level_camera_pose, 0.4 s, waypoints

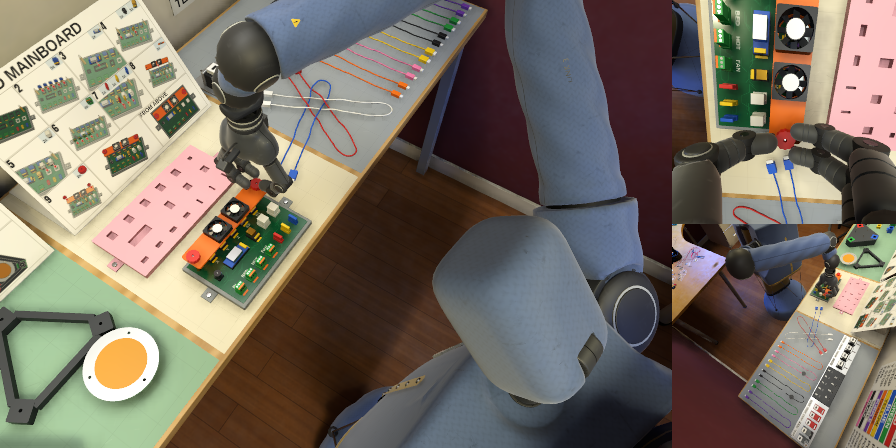R -132 810 581, 0 100 0, -86 0 52, 13, tips 0 -19 158, 15 17 161, -15 17 160. Base. Camera 1618, 2 85 52, 100 -3 0
R467702395500600500414500552013t500500500i500500500m500500500 B500500500

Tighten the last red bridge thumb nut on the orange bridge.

R467702396500600500402500482023t500496500i500505500m500505500
